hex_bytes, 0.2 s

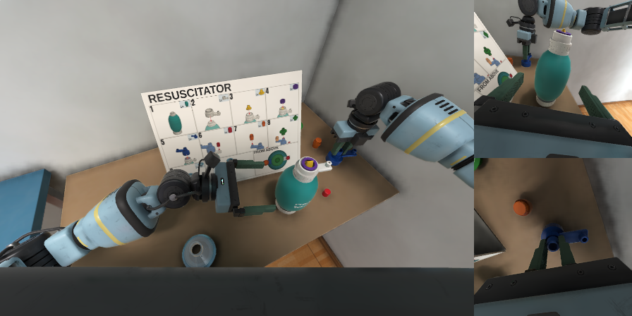R 353 486 388, -1 100 -1, 99 1 12, 23. L 67 399 210, 98 17 13, 13 0 -99, 110. Base. Camera 540, 0 81 59, 100 0 0

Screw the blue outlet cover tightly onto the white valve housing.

8017DD7038007FC80DD4B7FC8018A0800800800000800800800
